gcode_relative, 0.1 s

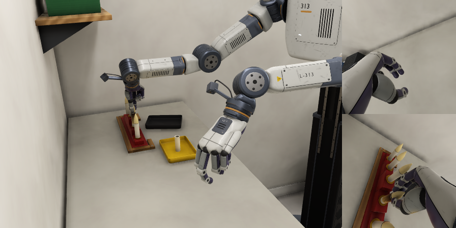R 590 -536 144, 0 0 -100, -58 -81 0, 11, tips 15 33 124, 24 59 125, 6 60 125, -10 40 62, -21 40 57. L 773 158 227, 0 0 -100, -100 -5 0, 30, tips 15 -24 125, 24 -69 125, 6 -69 125, -10 -40 66, -22 -39 59. Base. Camera 1228 636 648, -54 -75 -38, -80 60 -5

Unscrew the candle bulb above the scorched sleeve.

T1 G91 G1 X0.7 Y0.0 Z0.2 A0.5 B-0.2 C9.2 S0.0
T1 M100 (little) -0.5 -0.1 -1.6
T2 G91 G1 X0.0 Y0.0 Z0.0 A0.0 B0.0 C0.0 S29.7
